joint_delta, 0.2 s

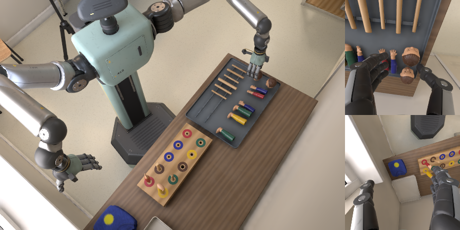R joints -5 141 11 103 -76 50 27, 431 -439 463, 0 0 -100, 0 100 0, 126, tips 0 -75 145, 23 74 147, 0 74 147, -23 74 147. L joints 101 89 -117 92 -65 1 16, 430 593 104, 16 -4 -99, -22 97 -8, 63, tips 0 41 145, 23 -39 147, 0 -40 147, -23 -40 147. Torso joints 771. Base. Camera 882 -292 1454, -37 24 -90, 64 76 -6

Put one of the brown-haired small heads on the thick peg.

R499500500500500500500500i500500500m500500500r500500500 L494505500497511491484501i500500500m500499500r500500500 B500500500
